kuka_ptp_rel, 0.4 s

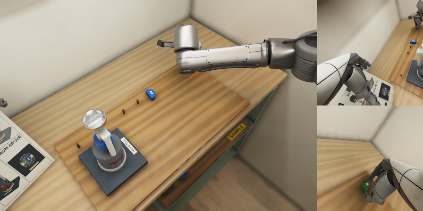R joints 72 48 -80 83 50 -86 109, 781 -309 858, 0 0 -100, 59 -80 0, 23, tips 14 22 134, 17 76 135, 7 47 76, -11 43 68. L joints 60 71 -33 114 76 -81 33, 655 309 1092, 0 0 -100, -94 34 0, 104, tips 9 10 133, 25 -112 135, 6 -113 135, -11 -113 131. Torso joints 654. Base. Camera 257 125 1491, 52 -29 -80, -52 -86 -2

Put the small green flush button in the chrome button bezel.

R: PTP_REL {A1 2.79, A2 4.16, A3 0.85, A4 12.13, A5 0.39, A6 0.61, A7 -5.99}
R: GRIP(7.6)
R: SET_thumb({thumb_x 0.1, thumb_y 1.4, thumb_z -0.1})
R: SET_middle({middle_x 0.1, middle_y 0.1, middle_z -2.8})
R: SET_ring({ring_x 0.0, ring_y 1.0, ring_z -3.8})
L: PTP_REL {A1 0.08, A2 0.02, A3 0.02, A4 -0.01, A5 0.07, A6 -0.06, A7 0.00}
